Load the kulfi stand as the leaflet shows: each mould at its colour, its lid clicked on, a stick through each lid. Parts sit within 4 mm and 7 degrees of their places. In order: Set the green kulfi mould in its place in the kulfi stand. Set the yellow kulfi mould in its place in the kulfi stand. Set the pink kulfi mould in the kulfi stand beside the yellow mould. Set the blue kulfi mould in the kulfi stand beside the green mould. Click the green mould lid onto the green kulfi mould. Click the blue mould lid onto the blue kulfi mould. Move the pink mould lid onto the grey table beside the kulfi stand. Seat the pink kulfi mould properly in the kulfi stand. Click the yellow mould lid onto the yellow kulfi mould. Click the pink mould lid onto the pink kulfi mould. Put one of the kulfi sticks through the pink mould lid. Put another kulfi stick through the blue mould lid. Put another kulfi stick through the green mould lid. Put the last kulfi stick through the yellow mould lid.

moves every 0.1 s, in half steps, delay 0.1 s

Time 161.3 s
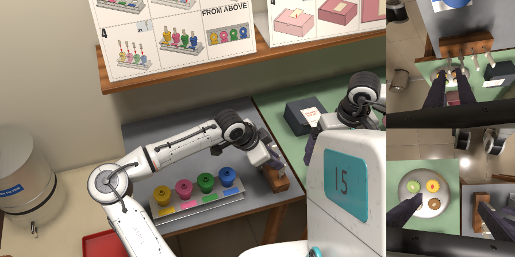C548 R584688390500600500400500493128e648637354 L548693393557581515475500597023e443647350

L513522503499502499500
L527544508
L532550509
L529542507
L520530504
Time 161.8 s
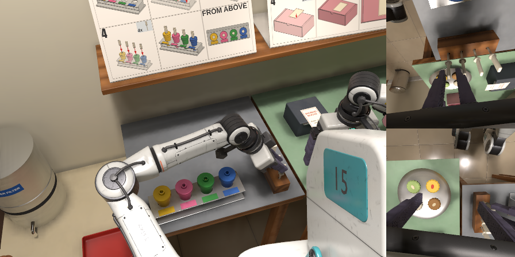C548 R584688390500600500400500493128e648637354 L554703395557581514476500597023e447651354

L512518505
L506506502
hold
hold
L500500500500500500477
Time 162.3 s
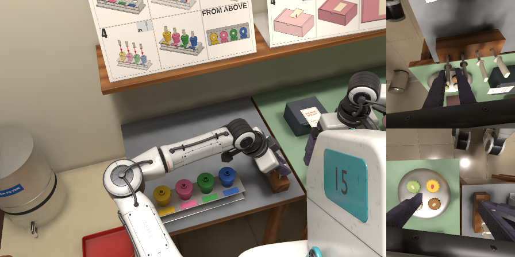C548 R584688390500600500400500493128e648637354 L556705395557581514476500597023e448652355

hold
hold
hold
hold
hold
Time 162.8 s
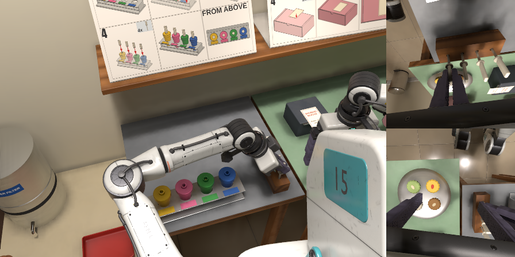C548 R584688390500600500400500493128e648637354 L556705395557581514476500597006e448652355

hold
hold
L500476500e501482496
L500454500
L499448499
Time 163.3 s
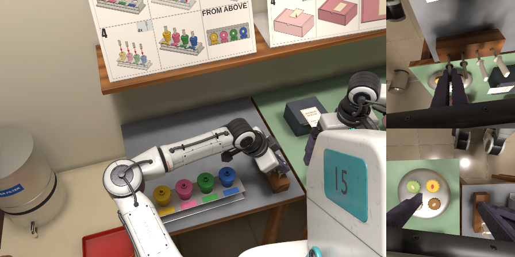C548 R584688390500600500400500493128e648637354 L556702395558581514476500597006e449649355

L496452499
L481460494
L462466488
L440462484e454490465
L421456481e440492453
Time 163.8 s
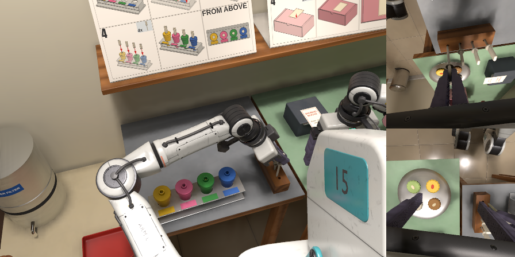C548 R584689390500600500400500493128e648637354 L550690393558581514476500597006e443645349

L412456478e439498448
L409460479499498501500
L407464479
L404470482
L403476483500498500500
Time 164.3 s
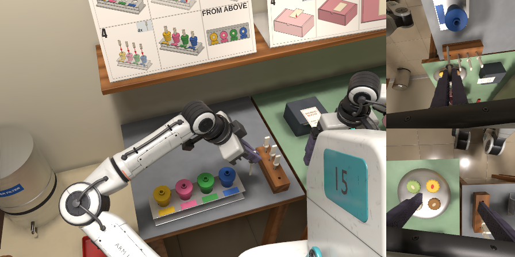C548 R584688390500600500400500493128e648637354 L525679388557580515475500597006e427647335

L401482485e454518440
L398490485e460516440
L397498489499498501500
L398506492
L403512495499498501500
